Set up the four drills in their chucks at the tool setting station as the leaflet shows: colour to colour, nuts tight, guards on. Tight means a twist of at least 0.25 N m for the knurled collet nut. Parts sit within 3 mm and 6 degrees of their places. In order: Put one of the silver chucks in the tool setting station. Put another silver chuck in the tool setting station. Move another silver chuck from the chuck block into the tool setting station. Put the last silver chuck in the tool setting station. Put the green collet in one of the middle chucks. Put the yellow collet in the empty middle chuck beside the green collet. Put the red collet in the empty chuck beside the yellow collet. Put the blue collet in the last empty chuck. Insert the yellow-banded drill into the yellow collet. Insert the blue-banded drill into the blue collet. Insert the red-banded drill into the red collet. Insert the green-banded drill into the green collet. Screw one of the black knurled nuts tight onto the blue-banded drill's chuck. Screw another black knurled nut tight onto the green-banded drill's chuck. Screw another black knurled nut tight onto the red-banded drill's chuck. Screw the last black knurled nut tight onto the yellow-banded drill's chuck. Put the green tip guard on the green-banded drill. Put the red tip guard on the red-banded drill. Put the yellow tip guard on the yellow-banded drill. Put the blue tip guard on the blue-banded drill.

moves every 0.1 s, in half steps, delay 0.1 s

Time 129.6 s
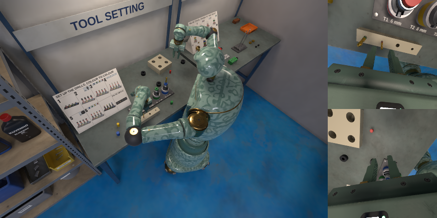C557 R539709510500600500595500468026e602673537 L481743401500600500577500564031e476682329

L502532498
L502518500
L500506500500500500470
hold
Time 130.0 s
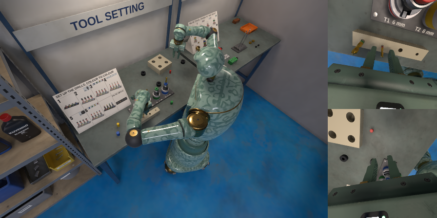C557 R539709510500600500595500468026e602673537 L481751401500600500577500564031e476687329

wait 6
L502498500
hold
hold
L502488500
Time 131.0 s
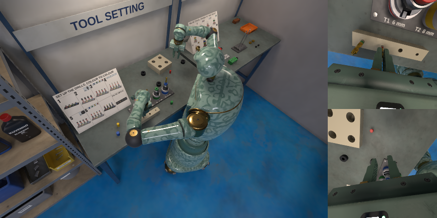C557 R539709510500600500595500468026e602673537 L481751401500600500577500564005e476687329

L502474500
L500460500
L500450500
L498434502
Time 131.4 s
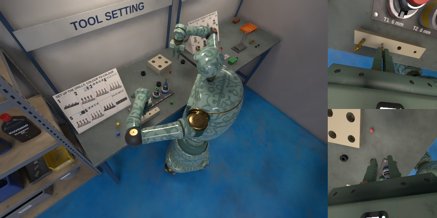C557 R539709510500600500595500468026e602673537 L481746401500600500577500564005e476683329

L497418507e501454506
L493406516500500500500
L486400530
L474410550
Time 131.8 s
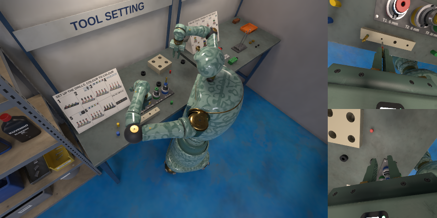C557 R539709510500600500595500468026e602673537 L480728403500600500577500564005e476673330

L465428568
L461458576
L462486573
L474510550
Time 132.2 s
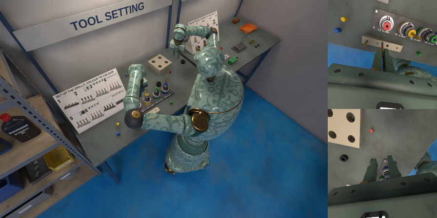C557 R539709510500600500595500468026e602673537 L473713416501600499577500564005e476663344

L487522525
L495518507
hold
hold
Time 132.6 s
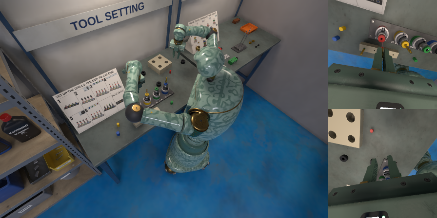C557 R539709510500600500595500468026e602673537 L469716424500600500577500564005e476665351

hold
L498502500
L496506501
L496508501
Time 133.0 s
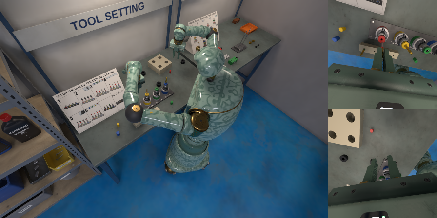C557 R539709510500600500595500468026e602673537 L469716424500600500577500564005e476666351

L498510498
L498510498
L498510500500500502500
L500508500
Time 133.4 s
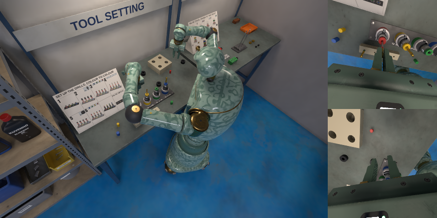C557 R539709510500600500595500468026e602673537 L468719424500600500577500564005e475667352

L502506500
L500504500
L500504500
hold
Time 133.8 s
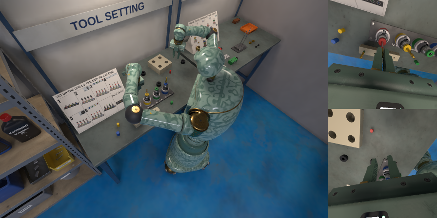C557 R539709510500600500595500468026e602673537 L468720424499600500577500564005e475668352

L502502498
L502504498
L502508500
L500510500
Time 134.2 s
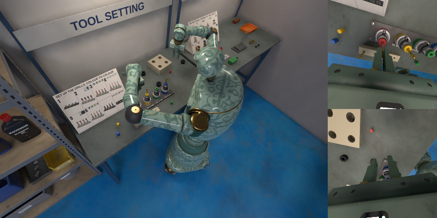C557 R539709510500600500595500468026e602673537 L468721424499600500577500564005e475669351

L500510500
L502510500
L502510500
L500510498
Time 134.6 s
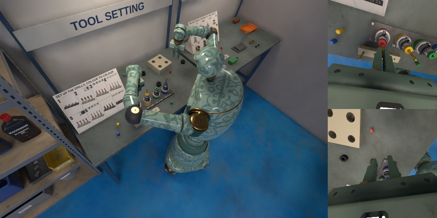C557 R539709510500600500595500468026e602673537 L468724424499600500577500564005e475670352

L500510498
L502510500
L502510500
L502510500
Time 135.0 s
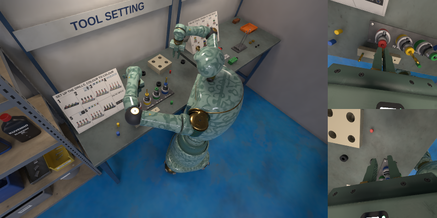C557 R539709510500600500595500468026e602673537 L468726424499600500577500564005e475672351

L500508500
L500506500
L502506498
L502504498
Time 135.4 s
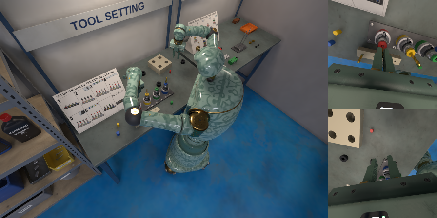C557 R539709510500600500595500468026e602673537 L468728424499600500577500564005e474673351

L500502500
L500504500
hold
L502502500
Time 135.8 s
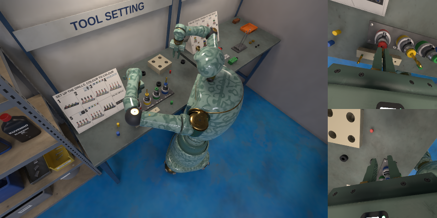C557 R539709510500600500595500468026e602673537 L468729424499600500577500564005e474674351

L502504500
hold
L500500500
hold
hold
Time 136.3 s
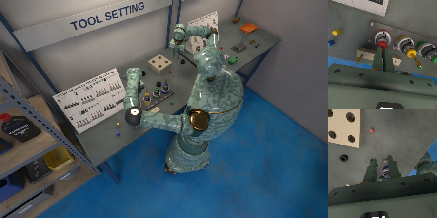C557 R539709510500600500595500468026e602673537 L468729424499600500577500564005e474674351

hold
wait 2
L502500500500500500516
hold
hold
